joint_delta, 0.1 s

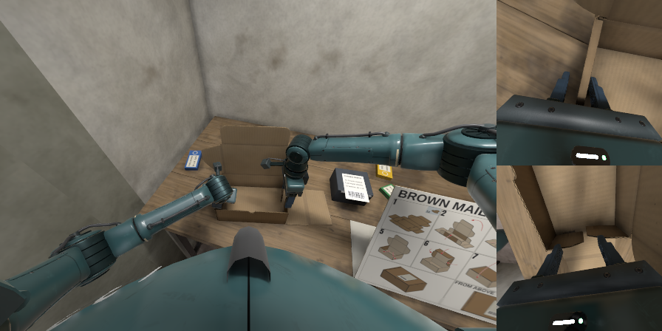R joints 78 30 -107 88 81 -66 -28, 463 -131 86, -2 2 -100, 100 -1 -2, 66. L joints 33 20 -63 88 11 -81 53, 493 111 26, 44 15 -88, -4 -98 -19, 37. Torso joints 505. Base. Head 0 48. Camera 107 0 631, 67 0 -74, 0 -100 0

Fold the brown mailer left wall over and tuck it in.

R492496496487496506496501 L501498497500486497507500 B500500500 E499500
